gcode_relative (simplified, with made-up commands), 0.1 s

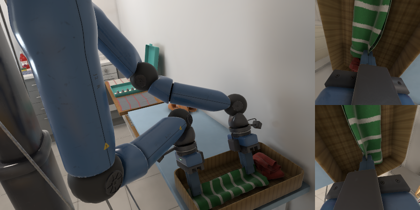R 314 -124 31, 0 -37 -93, 1 -93 37, 3. L 519 -122 30, 0 -36 -93, -1 93 -36, 3. Base. Camera 93 -555 540, 27 88 -40, 93 -34 -11

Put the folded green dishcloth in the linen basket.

T1 G91 G1 X0.0 Y0.0 Z0.0 A-0.1 B-0.2 C0.0 S20.3
T2 G91 G1 X-0.1 Y-0.5 Z-0.3 A0.0 B0.0 C0.0 S23.1
